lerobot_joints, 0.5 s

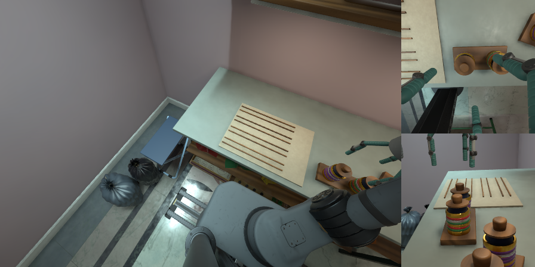R joints 43 -13 22 104 -18 64 92, 475 -283 199, -1 0 -100, 66 -75 0, 128. Torso joints 772. Base. Camera -2 201 788, 43 24 -87, 49 -87 0
{"j1.pos": 42.9, "j2.pos": -12.8, "j3.pos": 22.1, "j4.pos": 103.7, "j5.pos": -18.0, "j6.pos": 64.1, "j7.pos": 91.8, "grip.pos": 100, "t1.pos": 772.2, "forward.pos": 0.0, "left.pos": 0.0, "turn_left.pos": 0.0}

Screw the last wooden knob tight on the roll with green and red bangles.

{"done": true}
